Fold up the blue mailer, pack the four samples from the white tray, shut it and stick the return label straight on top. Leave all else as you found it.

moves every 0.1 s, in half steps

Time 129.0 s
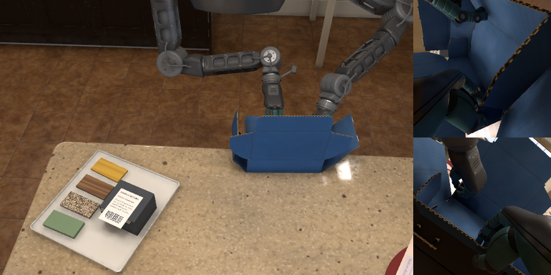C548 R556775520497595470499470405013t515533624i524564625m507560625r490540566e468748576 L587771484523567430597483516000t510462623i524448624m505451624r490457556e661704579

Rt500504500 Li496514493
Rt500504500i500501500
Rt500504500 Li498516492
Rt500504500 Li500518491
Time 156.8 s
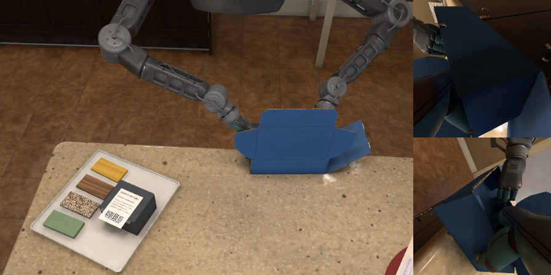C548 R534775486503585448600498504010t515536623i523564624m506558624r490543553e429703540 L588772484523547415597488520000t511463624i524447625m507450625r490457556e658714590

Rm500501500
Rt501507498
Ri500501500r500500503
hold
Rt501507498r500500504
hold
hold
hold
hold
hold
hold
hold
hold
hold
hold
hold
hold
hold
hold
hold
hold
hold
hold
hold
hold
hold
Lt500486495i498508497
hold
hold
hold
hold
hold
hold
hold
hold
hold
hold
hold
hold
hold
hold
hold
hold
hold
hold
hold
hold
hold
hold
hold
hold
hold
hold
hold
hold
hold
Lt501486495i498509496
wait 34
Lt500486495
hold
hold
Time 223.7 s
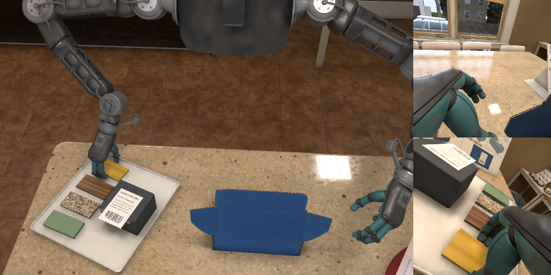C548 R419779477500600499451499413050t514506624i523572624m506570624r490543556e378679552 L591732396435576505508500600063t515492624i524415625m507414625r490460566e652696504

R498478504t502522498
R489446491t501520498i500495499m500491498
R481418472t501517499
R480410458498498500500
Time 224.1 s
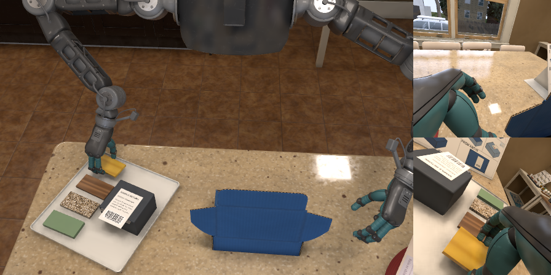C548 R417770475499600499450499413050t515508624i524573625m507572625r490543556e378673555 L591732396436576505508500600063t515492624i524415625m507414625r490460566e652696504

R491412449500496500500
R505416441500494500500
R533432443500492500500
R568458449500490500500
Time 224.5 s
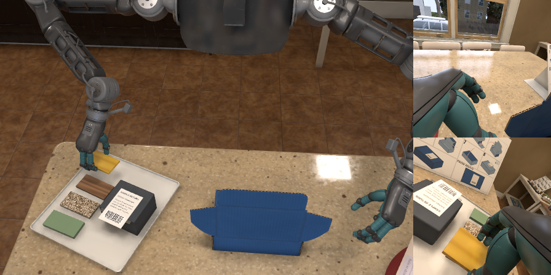C548 R418754465500600499454499411050t515507624i524573625m507572625r490543556e378671555 L591732396436576505508500600063t515492624i524415625m507414625r490460566e652696504

R598482457500488500500
R609496462498488500500e508576415
R611498463498488500500
R611498463500488500500
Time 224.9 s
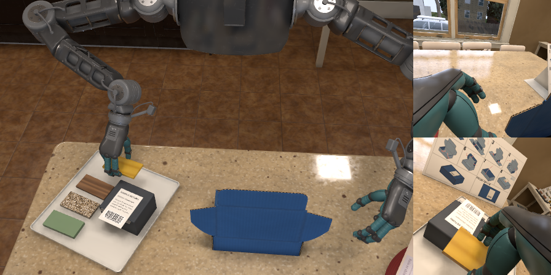C548 R438751457500600498461498408050t515507624i524573625m507572625r490543556e379686539 L591732396436576505508500600063t515492624i524415625m507414625r490460566e652697504

R611500463500488500500
R609500464500488500500
R609500464500486500500
R609500462500488500500e561552406
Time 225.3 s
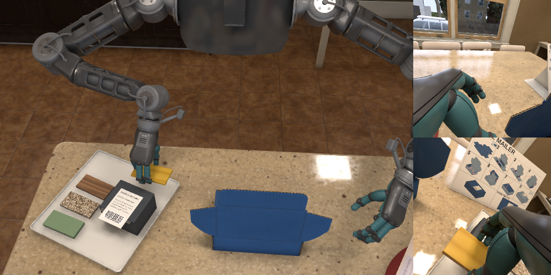C548 R460751449500600499469499405050t515507624i524573625m507572625r490543556e389700519 L591732396436576505508500600063t515492624i524415625m507414625r490460566e652697504

R611502461500488500500e570544407
R609500460498488500500e574536413
R609502462500488500500e579536420
R609500460500488498500e581528426
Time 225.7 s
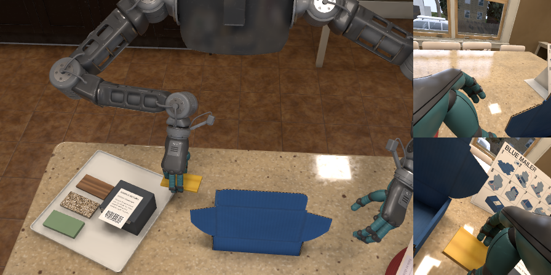C548 R483751442500600498477498403050t515507624i524573625m507572625r490543556e404708502 L591732396436576505508500600063t515492624i524415625m507414625r490460566e652696504

R609502462500488498500e586522432
R607502462498490500500e589516437
R605504464498490500500e591514443
R605508464500490500500e590510451
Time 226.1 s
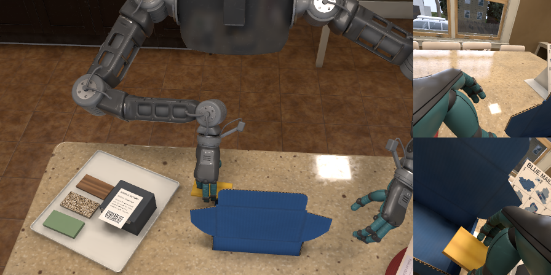C548 R504752434500600498484498401050t515507624i524573625m507572625r490543556e422712489 L591732396436576505508500600063t515492624i524415625m507414625r490460566e652696504

R603512466500492498500e591510459
R601514468500492498500e591506465
R596524473498492498500e586508474
R584538476498494500500e579508483
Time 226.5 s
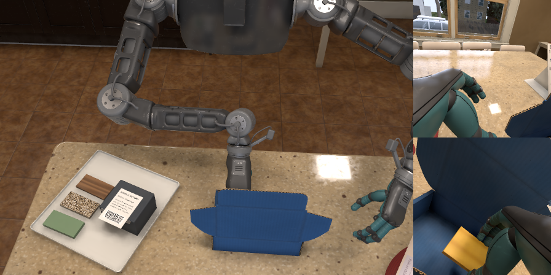C548 R525755428500600499490499401050t515507624i524573625m507572625r490543556e440713482 L591732396436576505508500600063t515492624i524415625m507414625r490460566e652696504

R565556482498496500500
R539572486
R515584493500498498500t499517499
R502588498
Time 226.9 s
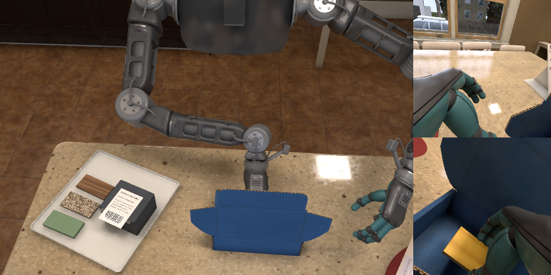C548 R534768425500600498492498400050t515507624i524573625m507572625r490543556e450717482 L591732396436576505508500600063t515492624i524415625m507414625r490460566e652696504

R498578498e507522513
R500558500
R500534500
R500516502
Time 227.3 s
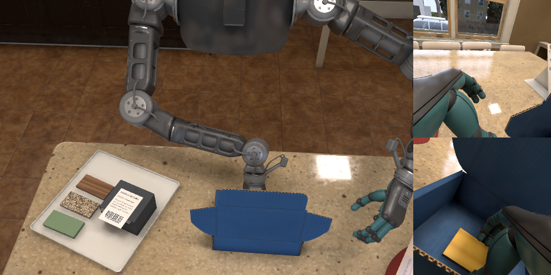C548 R534779424501600498493498400050t513507624i524572624m506571625r490543556e451721484 L591732396436576505508500600063t515492624i524415625m507414625r490460566e652696504

Rt502518499i499496500
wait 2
Rt501509500i500498500m500495499
Rt500499500i500500499m500499500
Rt500498500i500502500m500502500
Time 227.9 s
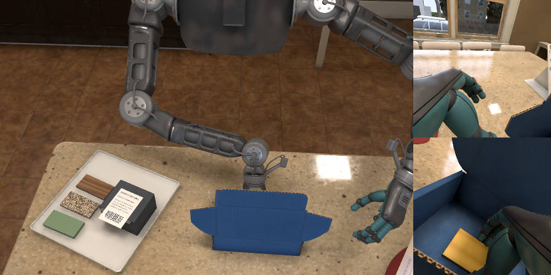C548 R534779424501600498493498400051t513506624i523572625m506571625r490543556e451721484 L591732396436576505508500600063t515492624i524415625m507414625r490460566e652696504

Rt500496500i500505500m500505500
Rt501495500i500511500m500514500r500499502
Rt502495500i501513500m500516500r500498506
Rt503496501i501512501m500515501r500497507
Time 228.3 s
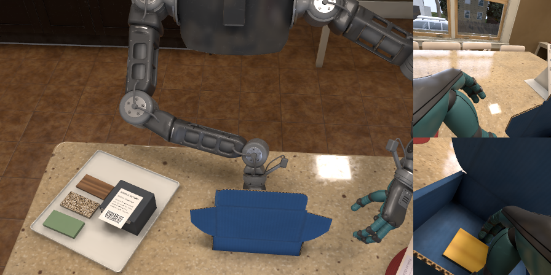C548 R535779424501600499493499400063t513505624i523583625m506582624r490542558e451721484 L591732396436576505508500600063t515492624i524415625m507414625r490460566e652696504

Rt503496501i500504501m500510501r500498506
Rt503502501i500499501m500503501r500499505
Rt502506500i500495500m500497500r500500502
Rt502512500i500493500m500492500r500501498
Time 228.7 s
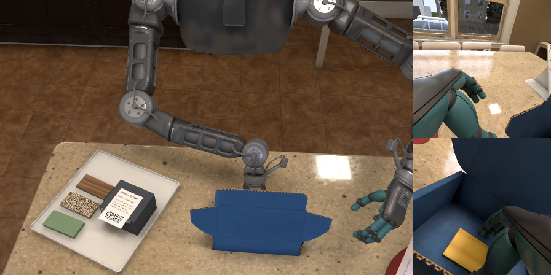C548 R535779424501600499493499400067t513505625i524586626m506589625r490540565e451721484 L591732396436576505508500600063t515492624i524415625m507414625r490460566e652696504

Rt503516499i499492499m500490499r500500497
R496516504r500500497
R496508502t503513500i500497500r500500497
R494470503498502502500t503509500i500501500m500501501
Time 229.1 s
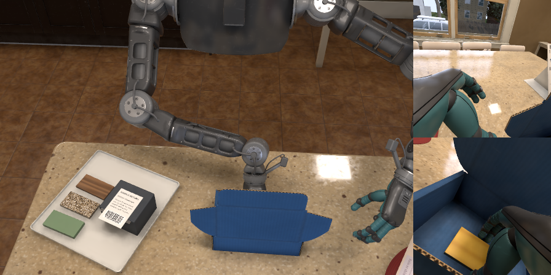C548 R535779425501600499493499400055t513510624i523580625m506580624r490540561e451721484 L591732396436576505508500600063t515492624i524415625m507414625r490460566e652696504

R492426503t502505500i500502500m500502501r500501497
R482392506498502500500t501500500i500497500m500499501e472464481
R465392509498504500500t500495500i500501500m500502500r500500501e458462484
R436420520500508500500t500494500i500504500m500504500r500499506e438474498
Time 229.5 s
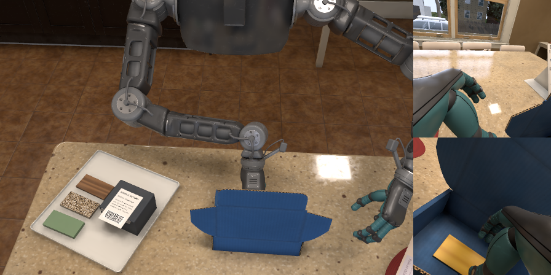C548 R531762426501600498491498400052t515513624i523580625m506581625r490541559e446715481 L591732396436576505508500600063t515492624i524415625m507414625r490460566e652696504

R414450526500510502500t500495500e423486513
R434480520r500500505
R471492509
R500500502502500500500r500500501
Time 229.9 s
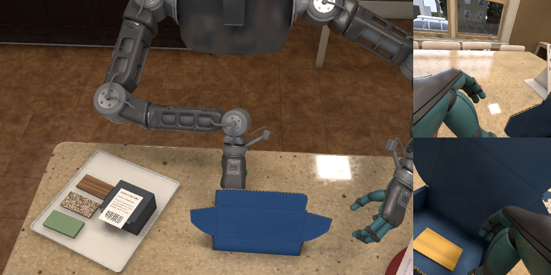C548 R519755430500600498487498401061t515509624i523585625m506585625r490540566e435714483 L591732396435576505508500600063t515492624i524415625m507414625r490460566e652696504

R502500500
hold
hold
hold
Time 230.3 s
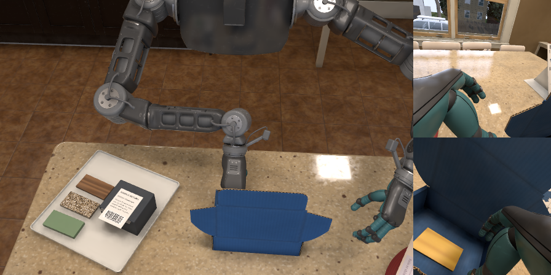C548 R519755430500600498487498401062t515508624i523585625m506585625r490540566e435714483 L591732396436576505508500600063t515492624i524415625m507414625r490460566e652696504

R478496506500502500500 L502498498
R457494510500504500500 L504494498
R443492513500506500500
R441494516500506502500
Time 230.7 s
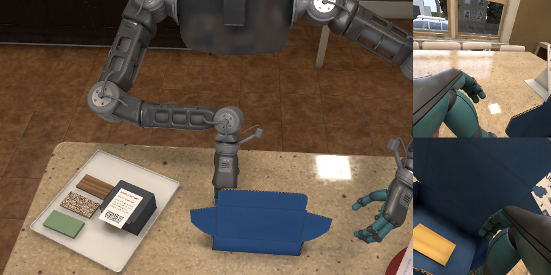C548 R512754431500600498484498401062t515508624i523585625m506585625r490540566e429713486 L591731396436576505508500600063t515492624i524415625m507414625r490460566e652696504

R426492521500508502500e435492530
R402494527500510500500e418484542
R388494531500512500500
R389496533500510500500
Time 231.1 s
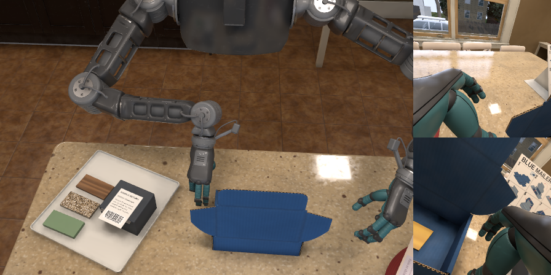C548 R494753436500600498478498402062t515508624i523585625m506585625r490540566e414711494 L591731396435576505508500600063t515492624i524415625m507414625r490460566e652696504

R391496532500510500500 L502500500500500498500
R389496533500510500500e417468574
R389496533500510502500e421460576
R388496531500510500500e427454581
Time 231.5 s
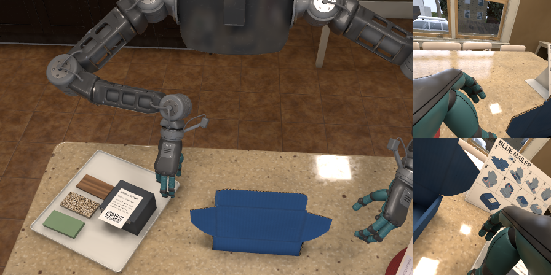C548 R472752442500600497472497404062t515508624i523585625m506585625r490540566e397705508 L592731396436577505508500600063t515492624i524415625m507414625r490460566e652696504

R390496530502510500500e432452587
R389496533502510500500e440444590
R389496533500510500500e446438593
R389496533500510500500
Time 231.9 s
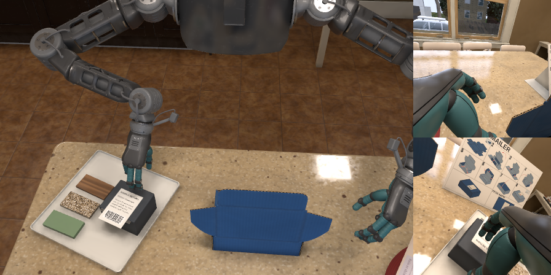C548 R450751448500600498465498406062t515508624i523585625m506585625r490540566e384694526 L592731396436577505508500600063t515492624i524415625m507414625r490460566e652696504

R388500531500510500500
R388504529500510500500
R391514532500510500500
R393524534500510502500
